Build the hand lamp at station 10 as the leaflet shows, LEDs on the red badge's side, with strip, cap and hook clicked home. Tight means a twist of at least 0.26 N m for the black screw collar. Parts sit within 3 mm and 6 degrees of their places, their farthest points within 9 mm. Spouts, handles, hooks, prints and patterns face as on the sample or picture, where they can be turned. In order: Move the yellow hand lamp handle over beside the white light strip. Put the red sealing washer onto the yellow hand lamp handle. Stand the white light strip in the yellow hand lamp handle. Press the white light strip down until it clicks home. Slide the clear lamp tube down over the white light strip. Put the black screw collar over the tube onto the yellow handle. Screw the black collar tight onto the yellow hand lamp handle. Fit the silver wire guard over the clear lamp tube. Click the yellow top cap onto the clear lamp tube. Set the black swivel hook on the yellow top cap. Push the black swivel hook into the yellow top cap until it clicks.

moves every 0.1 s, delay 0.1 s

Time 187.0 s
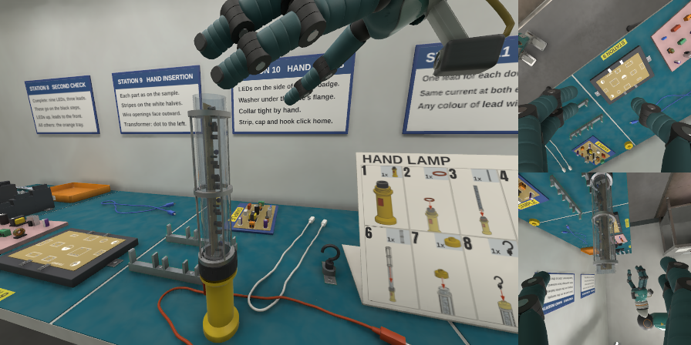C511 R504487299423550539455500411126t500424645i512574647m488574647e622469261 L393495314496599514433487573063t500541645i512460646m488460647e376437234

L472533502502472497500
L474535502502472497500
L475537502502472496500
L475537502502473496500
L475538502502472497500
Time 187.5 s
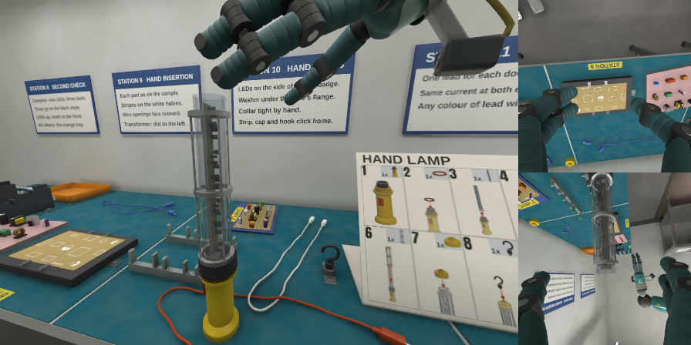C511 R504487299423550539455500411126t500424645i512574647m488574647e622469261 L378515315496599515404492528063t500541645i512460646m488460647e373442233

L476537502502472497500
L476537502502472497500
L477535502501474497500e499516509
L479532502501477497500e498518510
L484524501501482498500
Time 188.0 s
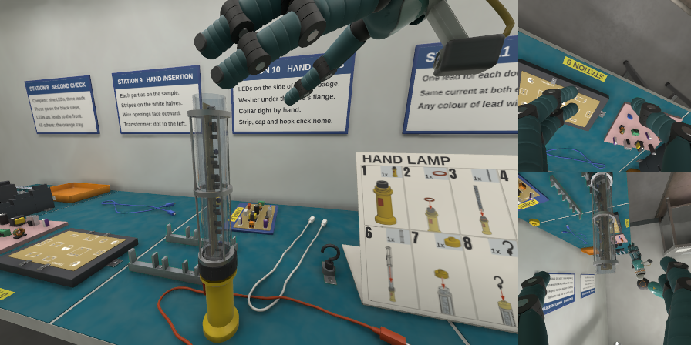C511 R504487299423550539455500411126t500424645i512574647m488574647e622469261 L365535316494599514403498477063t500541645i512460646m488460647e372449237

L490515501502488499500
L495506501
L499502500500499500500
hold
hold
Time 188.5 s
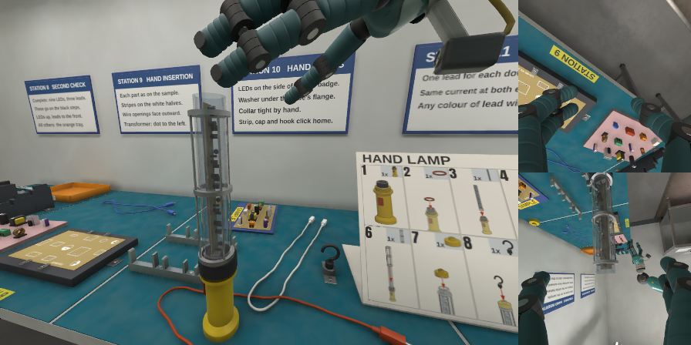C511 R504487299423550539455500411126t500424645i512574647m488574647e622469261 L361540316494599515407500463063t500541645i512460646m488460647e372452239

hold
B501502494
B502507484
B504512472
B506516462
B508519452
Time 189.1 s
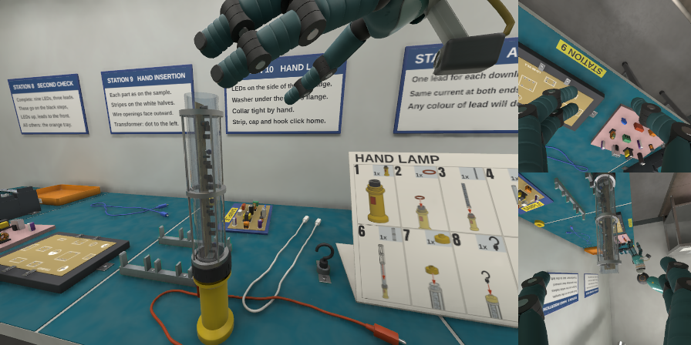C511 R505487299423550540454500411126t500424645i512574647m488574647e622469260 L362540318494599515407500464063t500541645i512460646m488460647e372452241

B509523443
B510526436
B511528430
B512529426
B513530423
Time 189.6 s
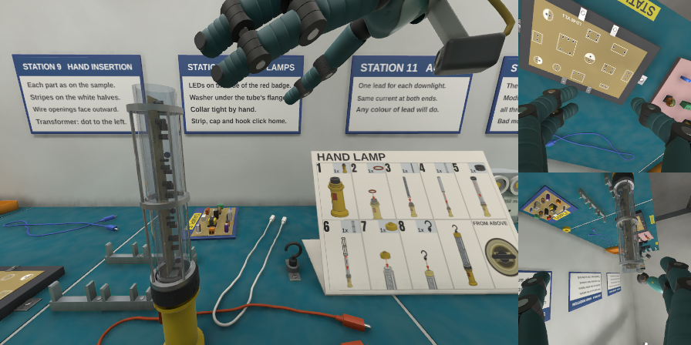C512 R505487300424550541452500412126t500424645i512574647m488574647e621470258 L362540322494599515406500466063t500541645i512460646m488460647e371452245

B513531422
B513531423
B512529426
B511528430
B510526436
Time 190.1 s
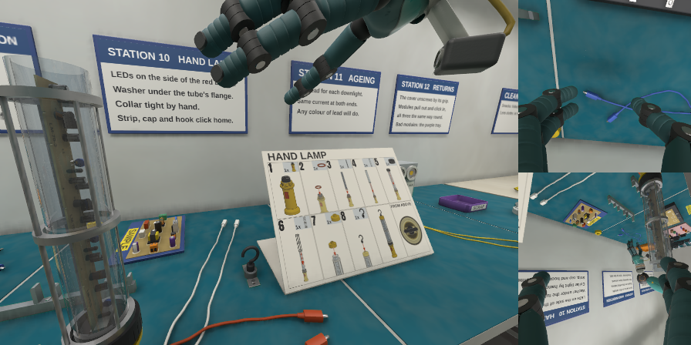C512 R507487297423550539455500411126t500424645i512574647m488574647e625469257 L364540316494599515407500463063t500541645i512460646m488460647e374452243

B509523443
B508519452
B506515461
B504511472
B502507483
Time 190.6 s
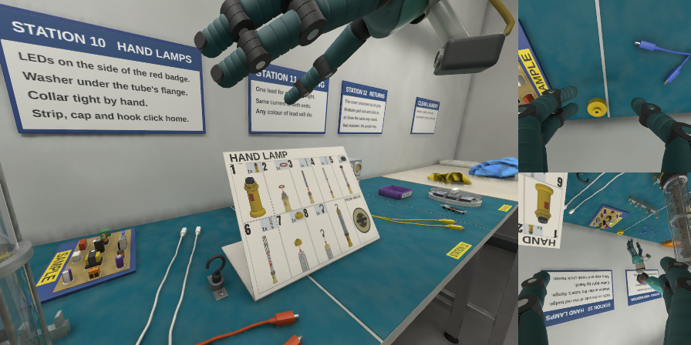C512 R503487301424550541453500412126t500424645i512574647m488574647e620469260 L360540323494599515406500466063t500541645i512460646m488460647e369452246

L500499499
hold
hold
hold
hold
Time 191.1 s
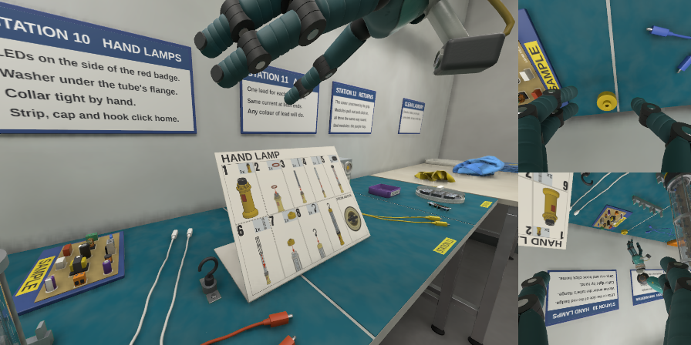C512 R504486304423550540453500412126t500424645i512574647m488574647e622469264 L362540324494599515406500465063t500541645i512460646m488460647e371452247

L499501501
L497503505
L494507512
L489513521
L485518528
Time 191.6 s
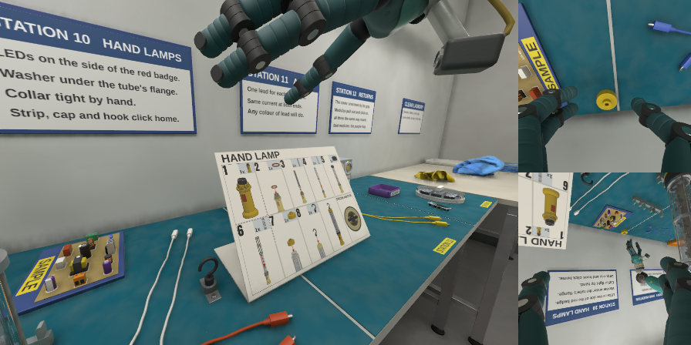C512 R504486304423550540453500412126t500424645i512574647m488574647e621469264 L360541327494599515406500465063t500541645i512460646m488460647e372453250

L484519530
L484518528
L488514520
L493509513
L496503507
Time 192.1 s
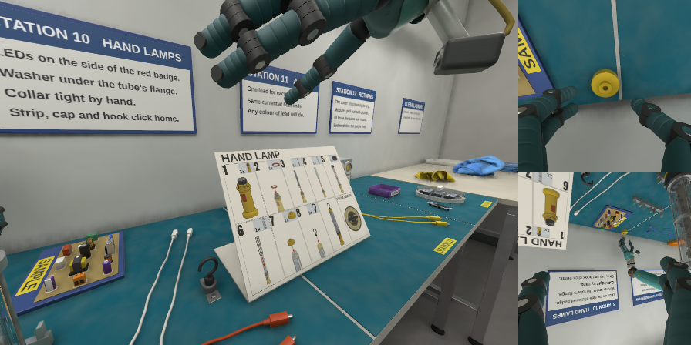C512 R504487304423550540453500412126t500424645i512574647m488574647e621469264 L353551341495599514406500465063t500541645i512460646m488460647e381468267

L498501502
hold
hold
L500505500
L500512499
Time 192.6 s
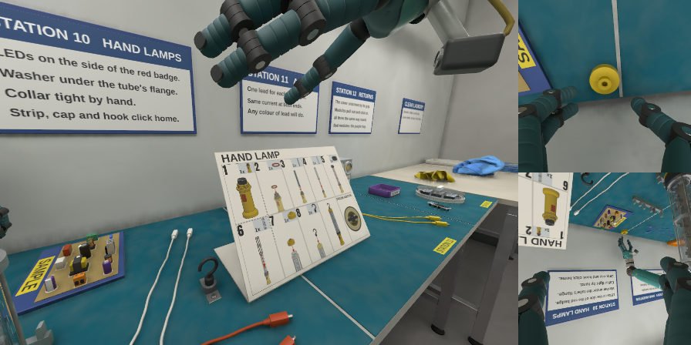C512 R504486304423550540453500412126t500424645i512574647m488574647e621469264 L352552343494599515406500465063t500541645i512460646m488460647e382470269

L500520499
L499524499
L500523499
L500520500
L500514500
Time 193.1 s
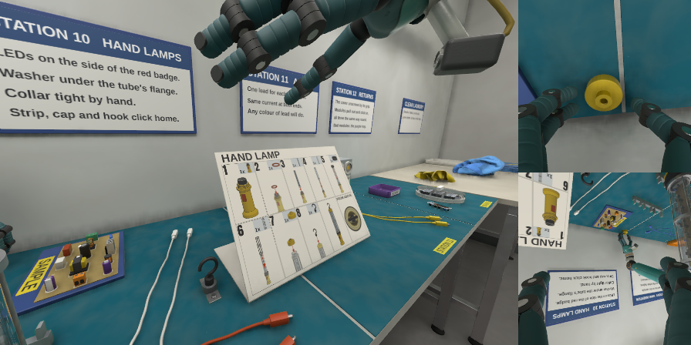C512 R504487304423550540453500412126t500424645i512574647m488574647e622469264 L352563342494599515406500465063t500541645i512460646m488460647e384477270

L500510500
hold
L500503500
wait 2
Lt500495500i500505501m500505500
hold
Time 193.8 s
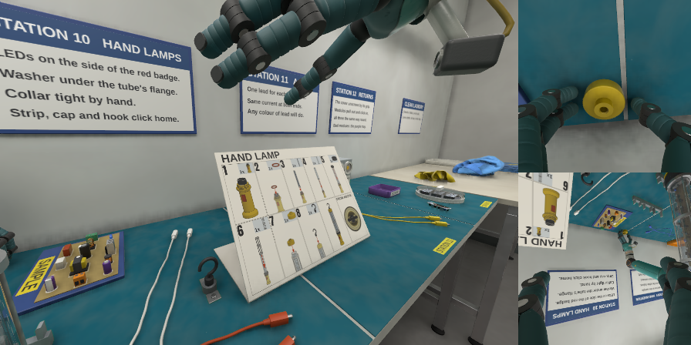C512 R504487304423550540453500412126t500424645i512574647m488574647e621469264 L352566343495599515406501465063t500541645i512461646m488460647e385481271

L499502499t500495500m500505500
Lt500495500i500505500m500505499
Lt500495500i500505500m500505500
Lt500495500m500505500
Lt500495500m500505500
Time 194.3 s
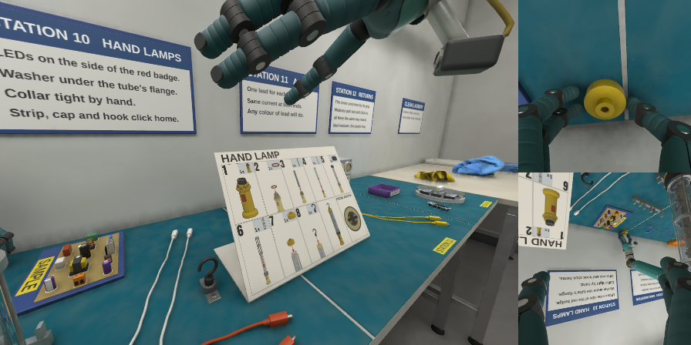C512 R504487304423550540453500412126t500424645i512574647m488574647e621469264 L352566343495599515406501465053t500534645i512462646m488466647e384480271

Lt500495500m500505500
Lt500501500m500501500
Lt500495499i500504500m500504499
Lt500485496i500512499m500512497
Lt500475492i500519497m500519495
L498502499t500475491i500522496m500522494
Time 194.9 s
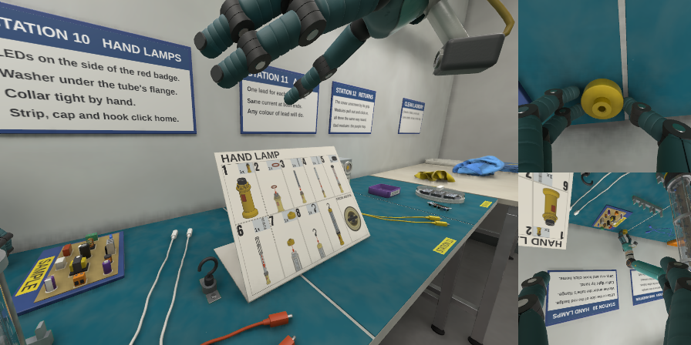C512 R504487304423550540453500412126t500424645i512574647m488574647e621469264 L352566343495599515406501465043t500527645i512465646m488470647e384480271

Lt500476491m500526492
Li500518496
hold
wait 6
L499499499
L499494499
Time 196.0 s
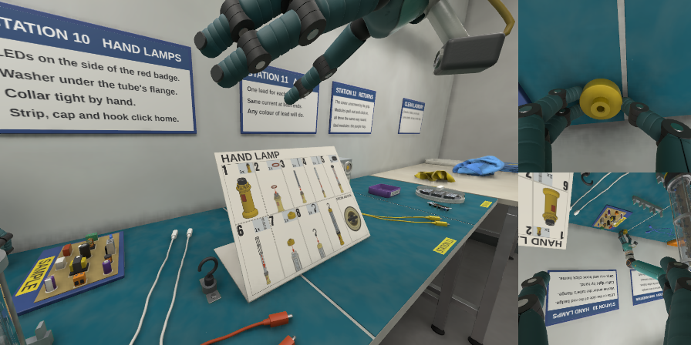C512 R504486304423550540453500412126t500424645i512574647m488574647e621469264 L352566343495599515406501465040t500526645i512467646m488470647e385480271

L499485500
L500477500
L500472500
L500468500
L500469500
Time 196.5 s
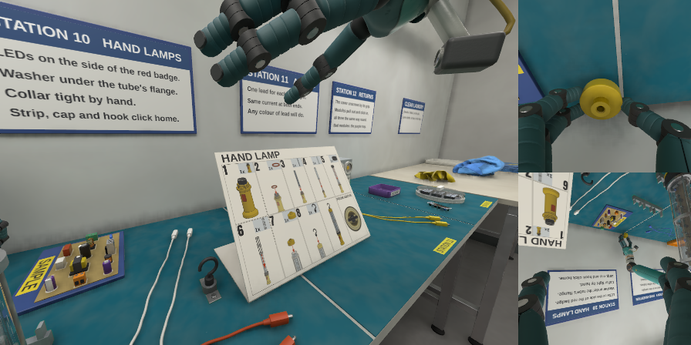C512 R504486304423550540453500412126t500424645i512574647m488574647e622469264 L352557342494599515406500465040t500526645i512468646m488470647e382473269

L500477500
L501487500
L500495500
hold
hold
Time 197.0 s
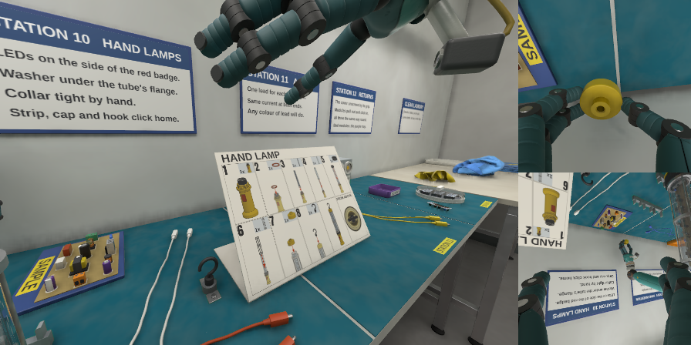C512 R504486304423550540453500412126t500424645i512574647m488574647e622469264 L352546342494599515406500465040t500526645i512468646m488470647e381466267

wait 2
B500499501
B499497506
B498494516
B496489527
B495485538
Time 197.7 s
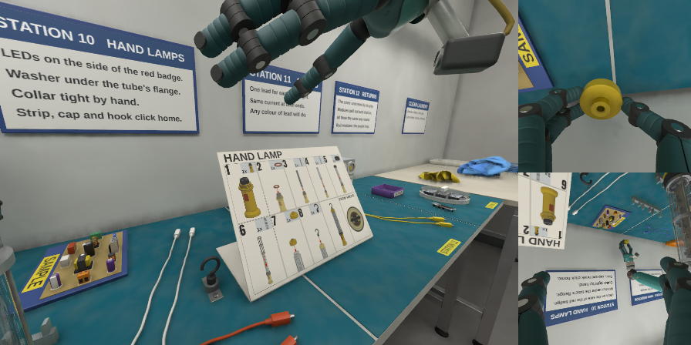C512 R504486304423550540454500411126t500424645i512574647m488574647e622469265 L351547341494599515407500464040t500526645i512468646m488470647e381467266

B494481548
B493477557
B493474564
B493472569
B492470574
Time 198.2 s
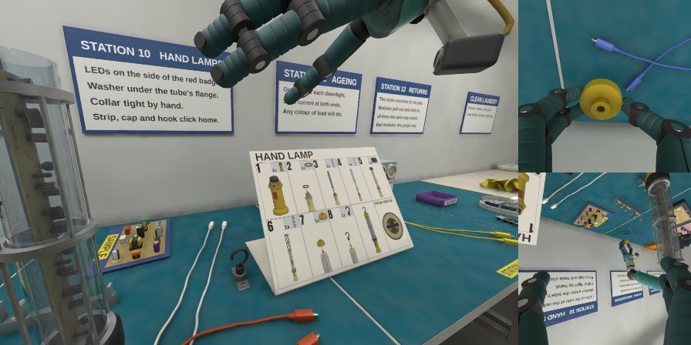C511 R500489300422550537457500410126t500424645i512574647m488574647e619471265 L347549332494599515408500461040t500526645i512468646m488470647e379469258

B491469576
B491468578
B492469577
B492470575
B492471570
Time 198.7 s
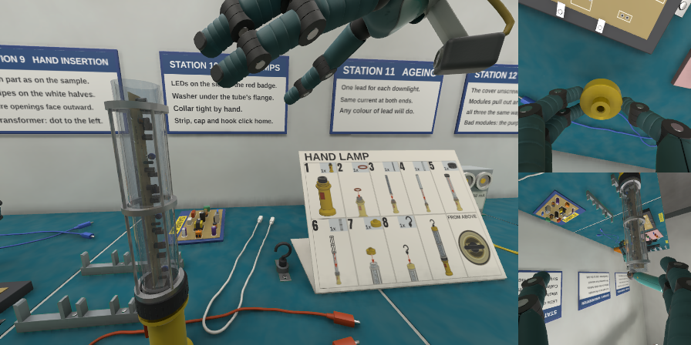C512 R502486300422550537457500410126t500424645i512574647m488574647e620468266 L348546333494599515408500461040t500526645i512468646m488470647e380466259

B493474565
B494477558
B494480549
B495484540
B496488529
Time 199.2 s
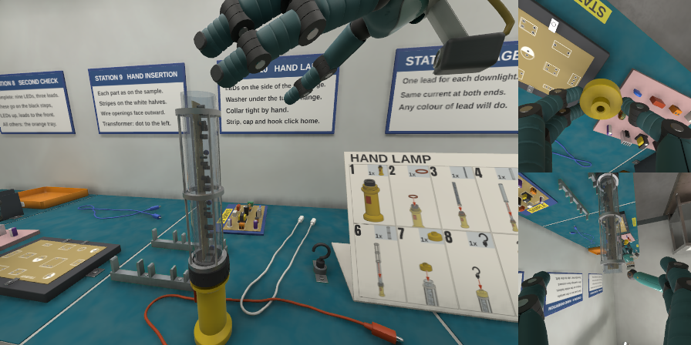C511 R502485301422550538456500410126t500424645i512574647m488574647e621467265 L349545335494599515407500462040t500526645i512468646m488470647e380465260

B498493518
B499497507
hold
hold
hold
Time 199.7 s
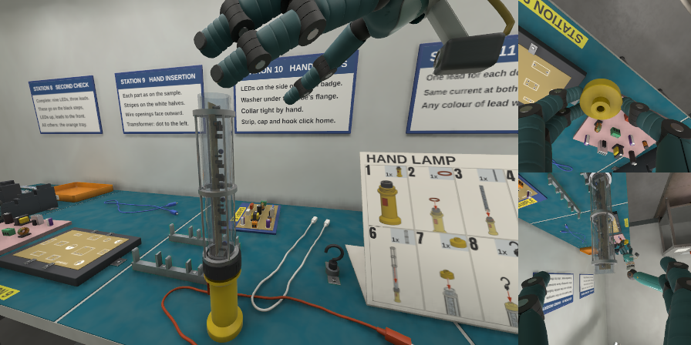C511 R503486300422550537457500410126t500424645i512574647m488574647e622469266 L349546333494599515408500461040t500526645i512468646m488470647e381466258

hold
L507496499500501500500
L514492497500502500500
L524486495500503500500
L532481493499505500500
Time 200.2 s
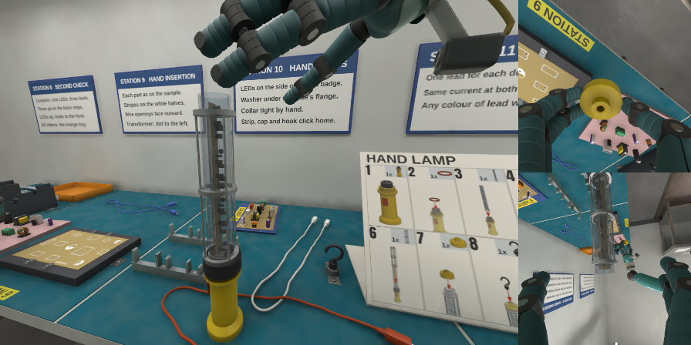C511 R503486300422550537457500410126t500424645i512574647m488574647e622468266 L354544332494599515407500463040t500526645i512468646m488470647e381463256

L539477492499506500500
L542475491499506499500
L544475491499506499500
L544475492500506500500
L544475491500507500500
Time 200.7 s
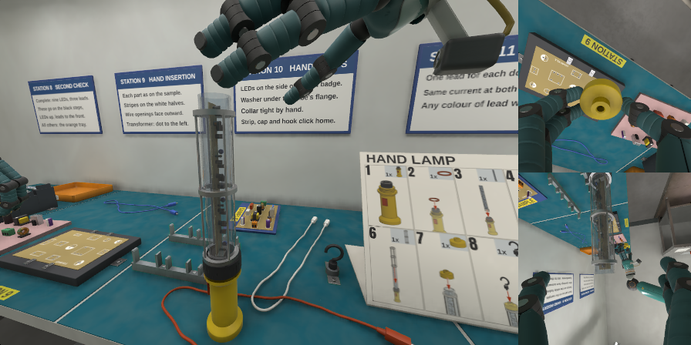C511 R503486300422550537457500410126t500424645i512574647m488574647e622469266 L376531328495599515404499474040t500526645i512468646m488470647e378451249

L544474491499507499500
L544474491499506499500e505484498
L544474492499506499500
L545474492499507499500
L544475491499507500500
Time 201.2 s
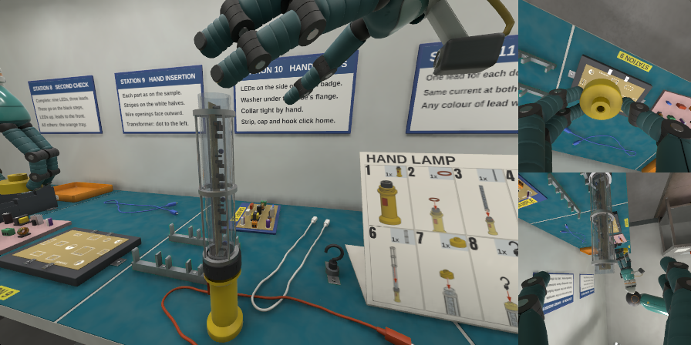C511 R503486300422550537457500410126t500424645i512574647m488574647e622469266 L400516324498599514401500486040t500526645i512468646m488470647e379442246

L544475491499506500500
L544474492499506499500
L544474492499507499500e514483506
L544474491500507500500e515484507
L545474491500506500500e516485508
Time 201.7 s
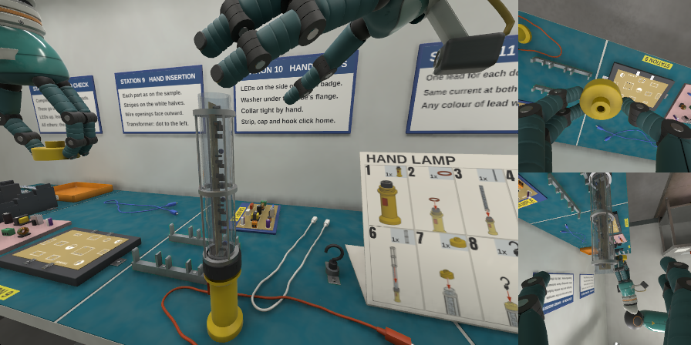C511 R503486300422550537457500410126t500424645i512574647m488574647e622469266 L425502319500599514400500498040t500526645i512468646m488470647e385435248

L544475491499506499500e518485509
L544475492499507499500
L544474492499507500500
L543475492499506500500
L544474491500506499500
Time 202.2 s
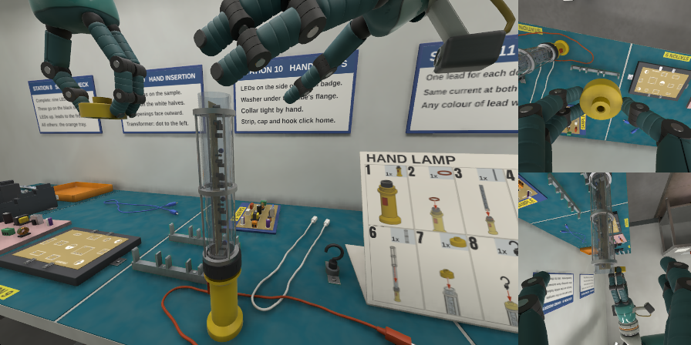C511 R503486300422550537457500410126t500424645i512574647m488574647e622468266 L449488315501599512401500511040t500526645i512468646m488470647e395426253

L544475491500506499500
L544476491499506500500
L543481492499505500500
L544487492500504499500e531487507
L541495492e530490507
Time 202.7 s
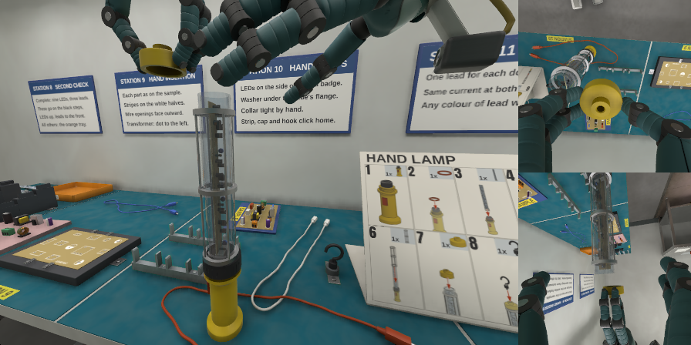C511 R503486300422550537457500410126t500424645i512574647m488574647e622468266 L473476311503599511402500521040t500526645i512468646m488470647e410419259

L536500492
L522508495
L509512499500500500500
L502509500
hold
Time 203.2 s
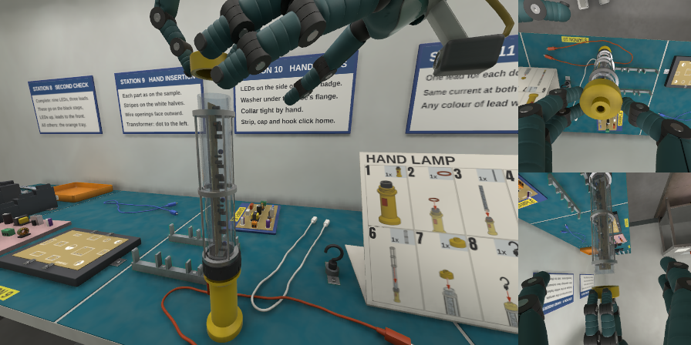C511 R503486301422550537457500410126t500424645i512574647m488574647e622469266 L487479308503599512402500522040t500526645i512468646m488470647e420417263

hold
hold
L499505501
L498511501
L499512501
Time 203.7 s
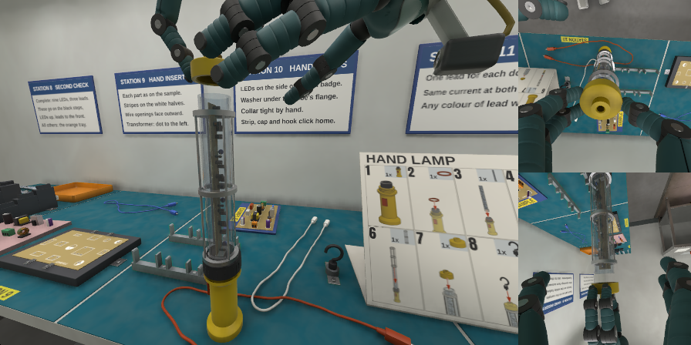C511 R503486300422550537457500410126t500424645i512574647m488574647e622469266 L486481308503599512402501522040t500526645i512468646m488470647e420417263

L499509500m500526491
L500507500499500500500
L500505500
L500504500
L500504500
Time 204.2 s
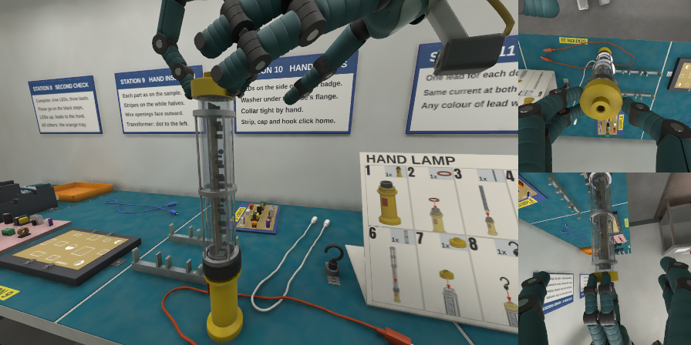C511 R503486300422550537457500410126t500424645i512574647m488574647e622469266 L486485309503599511402501522040t500526645i512468646m488470646e420419264

hold
hold
hold
L500501500t500471488i500522495m500531489
L500503500t500469487i500523494m500532488
L499505500t500469486
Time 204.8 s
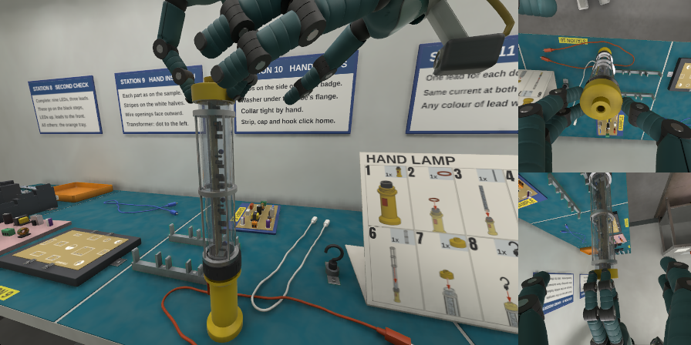C511 R503486300422550537457500410126t500424645i512574647m488574647e622469266 L486486309503599511402501522039t500526645i512468646m488471646e420419264

L499507500
L500507500
L500510500
L500513500
L499515500
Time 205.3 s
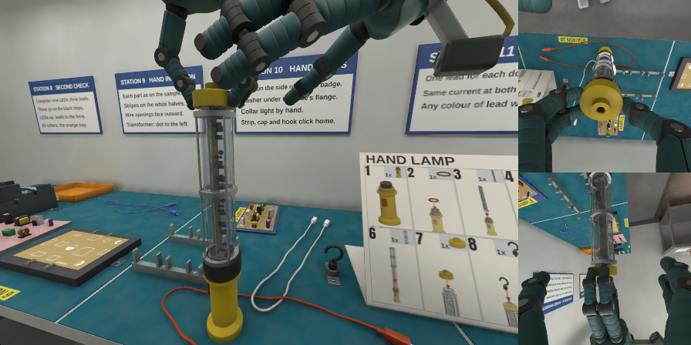C511 R503486300422550537457500410126t500424645i512574647m488574647e622469266 L487488309504599512402501522039t500526645i512468646m488471646e420420265

L498517500t500468486i500524494m500529491
L498519500
hold
hold
L497513500
L497507500
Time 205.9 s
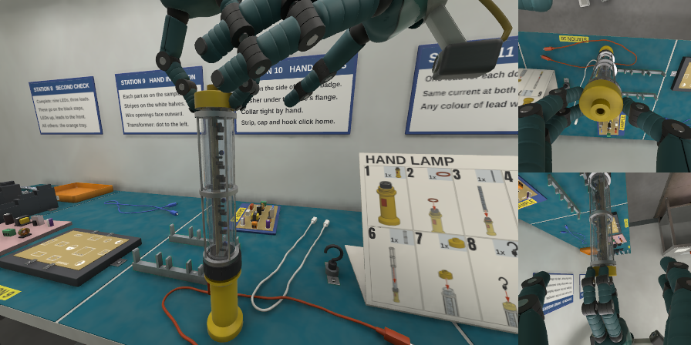C511 R499488298423550539455500411126t500424645i512574647m488574647e617470261 L483490307505599512403502524039t500526644i512469645m488471646e415422265

L498503500
L499500500
L499498500
L499497500
hold
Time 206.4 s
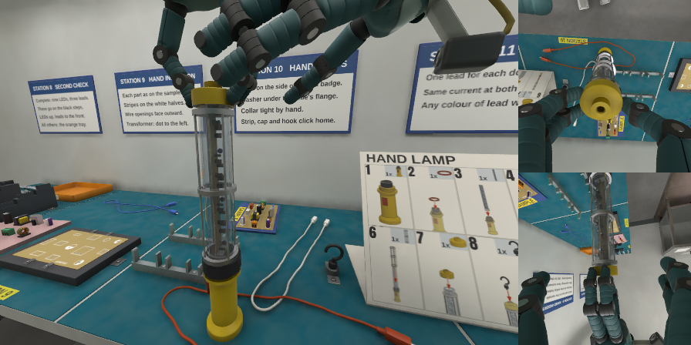C511 R503486300422550537457500410126t500424645i512574647m488574647e622468266 L486487309504599511402501522039t500526644i512468646m488471646e419420265

hold
hold
hold
hold
hold
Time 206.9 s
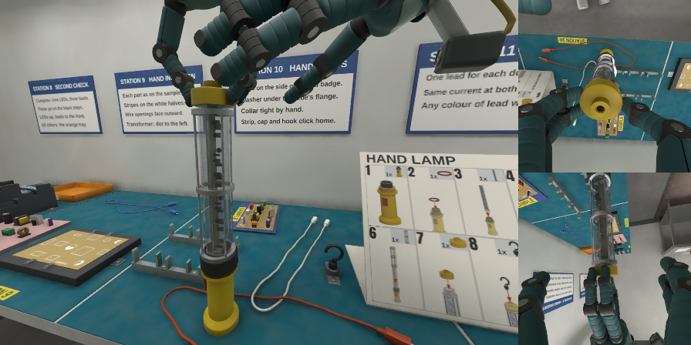C511 R503486300422550537457500410126t500424645i512574647m488574647e622468266 L486487309503599511402501522039t500526644i512468646m488470647e420420265

hold
hold
hold
hold
hold
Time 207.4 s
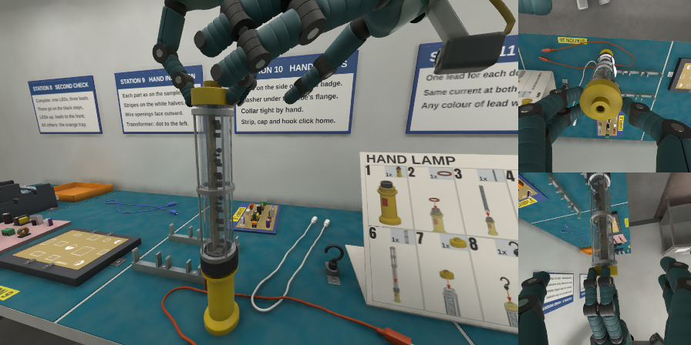C511 R503486300422550537457500410126t500424645i512574647m488574647e622468266 L486487309503599511402501522039t500526644i512468646m488470647e420420265

hold
hold
hold
hold
hold
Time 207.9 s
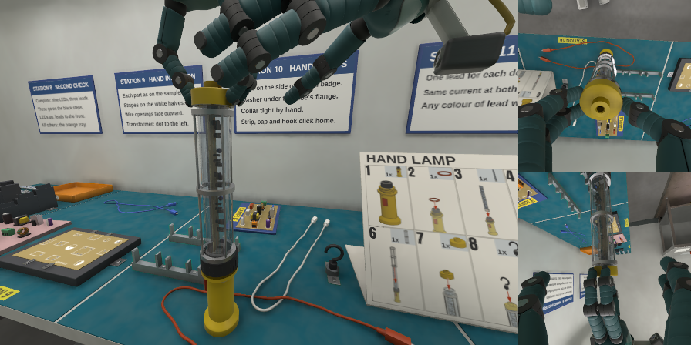C511 R503486300422550537457500410126t500424645i512574647m488574647e622468266 L486487309503599511402501522039t500526644i512468646m488470647e420420265

L500501500t500480493i500515496m500518495
L500503499t500496499i500503500m500503500
Lt500501500i500499500m500499500
L500502500t500502500i500498500m500498500
Lt500503500i500497500m500497500
